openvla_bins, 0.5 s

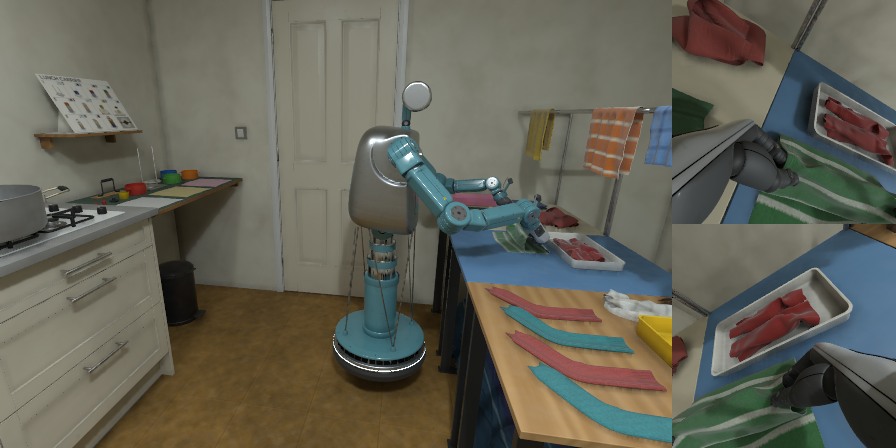R 796 50 1482, 16 17 97, 66 72 -23, 0, tips 15 42 126, 20 53 126, 3 49 126. L 836 -14 1700, -17 68 -71, -76 -55 -34, 0, tips 15 -38 126, 21 -51 126, 5 -50 125. Base. Camera 1322, 0 -96 -29

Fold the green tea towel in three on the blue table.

104 140 136 122 137 108 0 128 128 128 128 128 128 128 128 128 103 140 136 125 132 105 0 128 128 128 128 128 128 128 128 128 128 128 128
